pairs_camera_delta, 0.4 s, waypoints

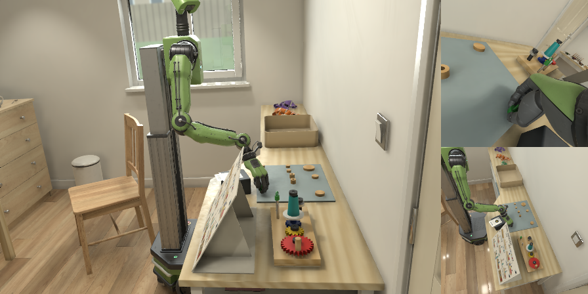R 180 183 1629, 12 93 35, 42 27 -87, 10, tips 15 33 124, 24 57 125, 6 58 125, -10 40 65. Base. Camera 737, -6 -94 -32

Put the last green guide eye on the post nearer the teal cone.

position x=-1 y=-13 z=-5 rotation rx=+0.1 ry=+2.1 rz=+0.8 grip=-10 thumb thumb_x=+1 thumb_y=+15 thumb_z=-5 index index_x=-2 index_y=-9 index_z=-3 middle middle_x=-1 middle_y=-8 middle_z=-3 ring ring_x=+0 ring_y=+0 ring_z=-5 | base forward=+0 left=+0 turn_left=+0.0
